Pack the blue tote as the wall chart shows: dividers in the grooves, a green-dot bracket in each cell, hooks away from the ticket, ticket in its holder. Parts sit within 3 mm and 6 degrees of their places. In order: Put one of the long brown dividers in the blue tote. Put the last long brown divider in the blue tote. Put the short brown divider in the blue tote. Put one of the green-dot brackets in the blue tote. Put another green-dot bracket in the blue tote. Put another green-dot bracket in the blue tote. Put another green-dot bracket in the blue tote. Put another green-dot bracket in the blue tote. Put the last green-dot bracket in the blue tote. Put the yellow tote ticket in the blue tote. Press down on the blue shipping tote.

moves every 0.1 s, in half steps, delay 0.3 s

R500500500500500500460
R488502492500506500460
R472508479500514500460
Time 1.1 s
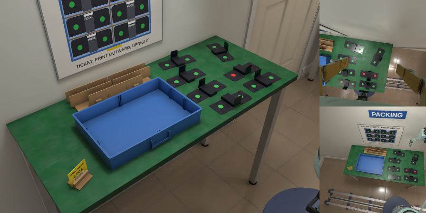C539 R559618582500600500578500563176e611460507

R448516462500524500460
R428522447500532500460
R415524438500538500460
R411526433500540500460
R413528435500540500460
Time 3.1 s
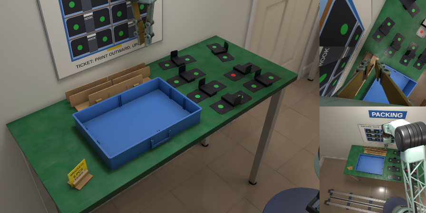C539 R480646526502600501582499442020e557484484

R431558451500532503500
R447560463500524503500
R469554479499514506500
R488542492
R498524501
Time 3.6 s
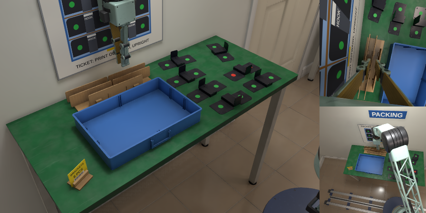C539 R460660512503600500560499420020e541498478

hold
hold
hold
R500504500
R500518500
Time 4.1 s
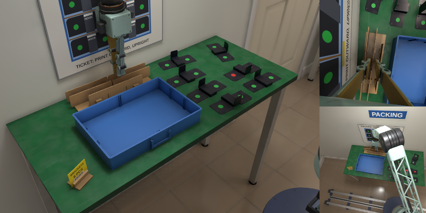C539 R459666511500600500558500419020e539501478

R500536500
R501550502
R501552502
R500540500
R500530500
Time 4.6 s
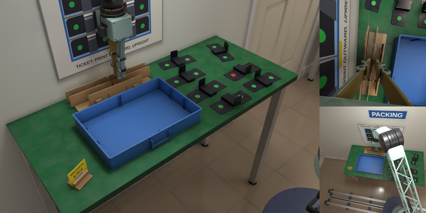C539 R459672511500600500558500419020e537505479

R500514500
hold
hold
R500498500500500500480
R500500500
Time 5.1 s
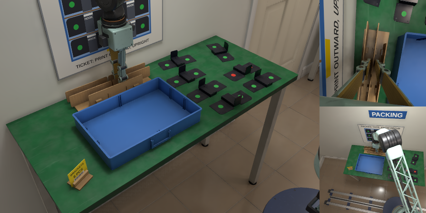C539 R459679511500600500558500419020e535509480

hold
hold
hold
hold
hold
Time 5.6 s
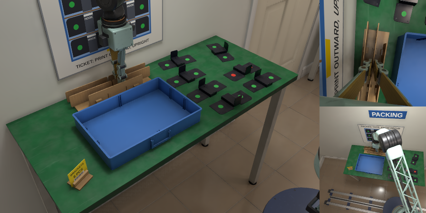C539 R459679511500600500558500419002e535509480

hold
hold
R500480500
R500460500
R500440500
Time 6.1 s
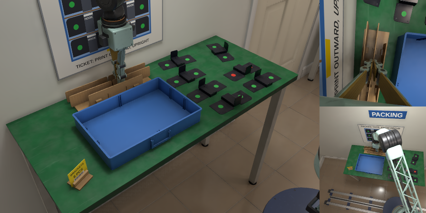C539 R459679511500600500558500419002e535509480

R500436497
R509434485
R519436469
R537450444500498497500
R550466423
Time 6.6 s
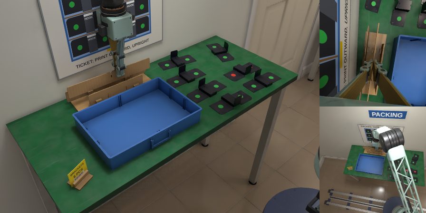C539 R460665510499600500558500419002e540500478

R556480410
R557488409
R557494409497498497500
R557498409
R559502408
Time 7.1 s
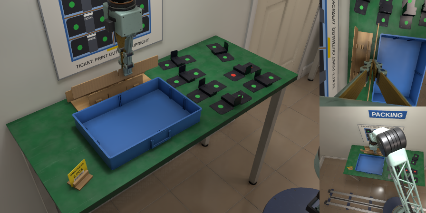C539 R471656491499600501559502419002e548485465

R559506408
R557510409497498497500
R555516413
R545524429
R534530446
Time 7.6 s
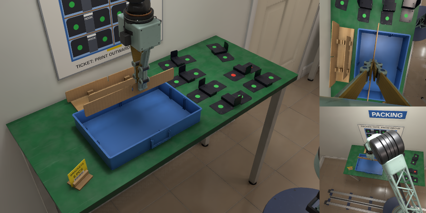C539 R486657467499600501560502420002e553476451

R517534470
R507530489
R498516501
hold
R501500502
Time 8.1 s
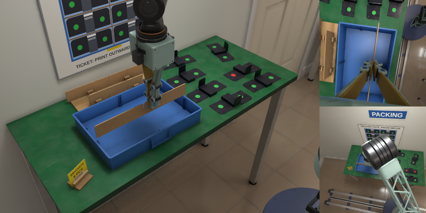C539 R493664455500600501560501420002e551477445

hold
hold
hold
R500508500
R500516500
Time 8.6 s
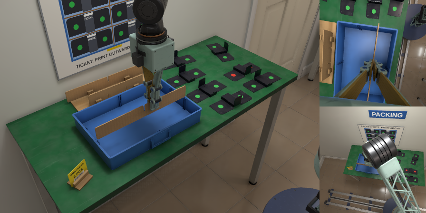C539 R493665455500600500560500420002e550477446

R500520500
R500518500
R500520500
R500526500
R500530500
R500532500
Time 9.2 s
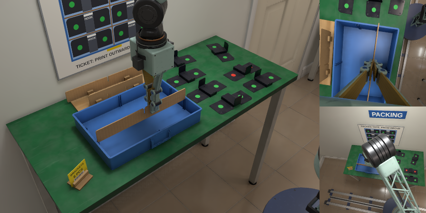C539 R493669455500600500560500420002e547480446

R500532500
R500530500
R500526500
R500520500
R500510500
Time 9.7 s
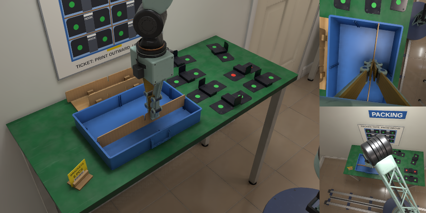C539 R493677455500600500560500420002e543486447

hold
hold
R500500500
hold
hold
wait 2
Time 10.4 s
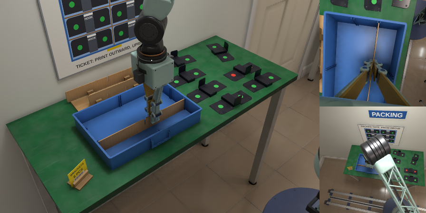C539 R493680455500600500560500420002e541488447

hold
hold
hold
R500500500500500500516
hold
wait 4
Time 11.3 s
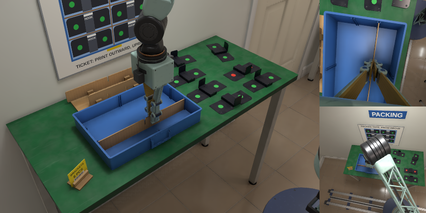C539 R493680455500600500561500420015e541488447

R500496500
R500478500
R498456501
R497430505
R491420515500500500497
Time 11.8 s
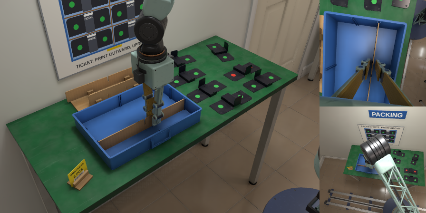C539 R493679455500600500560500420022e542486447

R476422540500500500497
R458438565502500499497
R445460584502500499500
R440476591503502500500
R440488594504502502500
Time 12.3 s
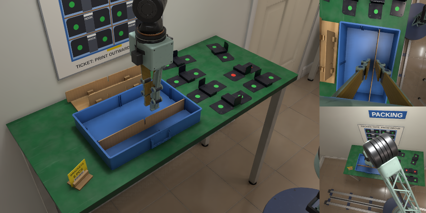C539 R490661461499600501561501420019e552476450

R440496594
R438498595505502503500
R436502596
R438506595507502505500
R438510595
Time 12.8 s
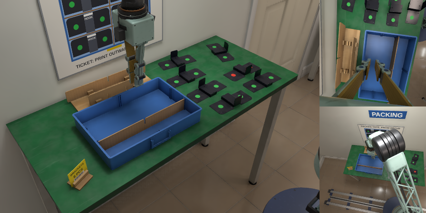C539 R475656484499600501560502420019e549482462

R440514594507500505500
R441522589
R453532575505502506500
R466540554
R483538527
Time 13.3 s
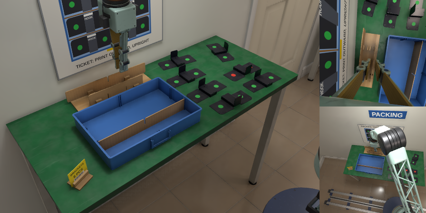C539 R460657508498600504559504419019e543495475

R492530509
R500520500
hold
hold
hold
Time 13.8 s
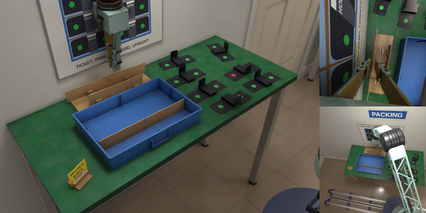C539 R454665518496600505558507419019e539503480

R500518500
R500536500
R500550500
R500550500
R500540500
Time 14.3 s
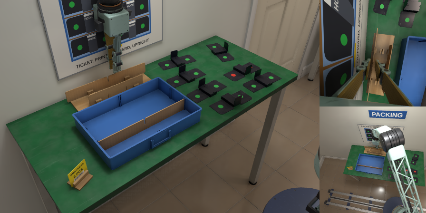C539 R454668518496600506558507419019e538505480

R500530500
R500514500
hold
hold
R502498499500500500481
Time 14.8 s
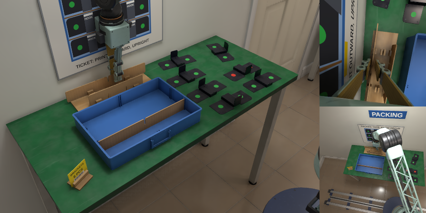C539 R454678518496600506558507419019e535511481

hold
hold
hold
hold
hold
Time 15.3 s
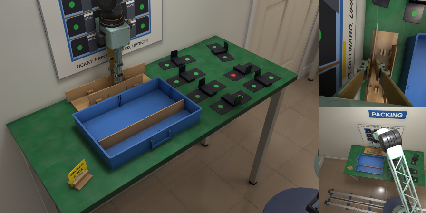C539 R454679518496600506558507419005e535510481

R502482499
R500460497
R502440496
R503436495
R511436485
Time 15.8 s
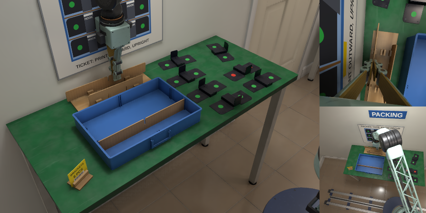C539 R454675518495600506558507419002e536508481

R519436469
R532448445497498497500
R544464425
R553480413496498495500
R556490407495498494500
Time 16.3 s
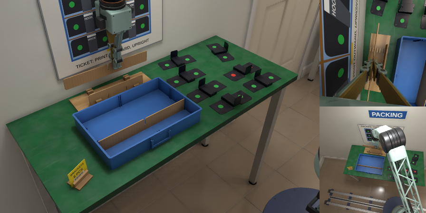C539 R458659511495600506559507419002e543495475

R556498407494498492500
R555502409494500492500
R554508409494500492500
R553514413493498495500
R543526429493498495500
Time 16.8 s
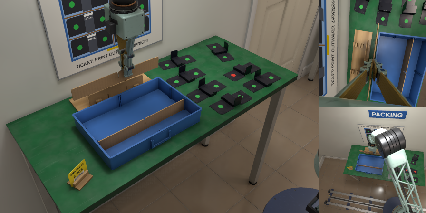C539 R472656488497600504560505420002e549483462

R531534449
R515536475
R505530491
R500518500
hold
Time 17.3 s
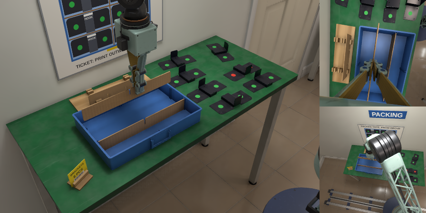C539 R481663471500600501560501420002e548482455

hold
hold
R500508500
R500514500
R500520500
